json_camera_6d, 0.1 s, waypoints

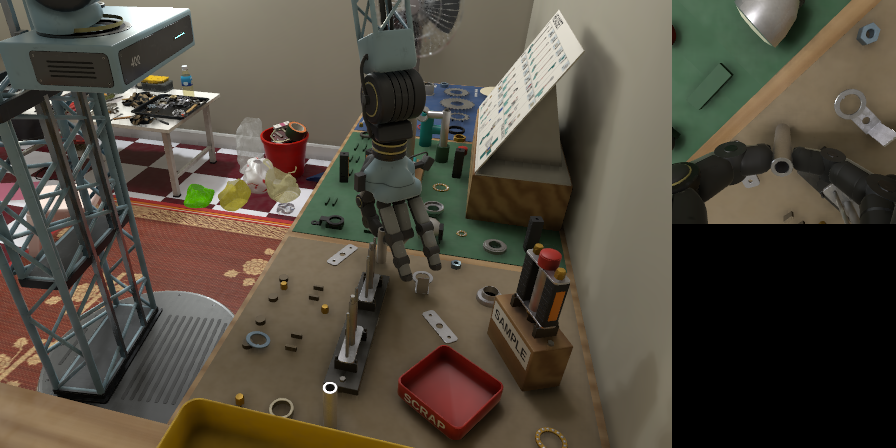R 90 28 963, 0 84 54, 49 47 -73, 14, tips 0 -22 157, 30 117 163, 0 16 159, -30 114 166. Base. Camera 1359, 0 -84 -54
{"arm": {"position": [0.090, 0.028, 0.963], "rotation": [0.872, -0.260, 0.414, 0.489, 0.471, -0.734], "gripper": 0.014, "thumb": [0.000, -0.022, 0.157], "index": [0.030, 0.117, 0.163], "middle": [0.000, 0.016, 0.159], "ring": [-0.030, 0.114, 0.166]}, "base": [0.000, 0.000, 0.000]}

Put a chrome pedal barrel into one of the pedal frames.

{"arm": {"position": [0.090, 0.027, 0.963], "rotation": [0.872, -0.260, 0.414, 0.489, 0.471, -0.734], "gripper": 0.000, "thumb": [0.000, -0.019, 0.156], "index": [0.030, 0.107, 0.170], "middle": [0.000, 0.009, 0.156], "ring": [-0.030, 0.107, 0.171]}, "base": [0.000, 0.000, 0.000]}
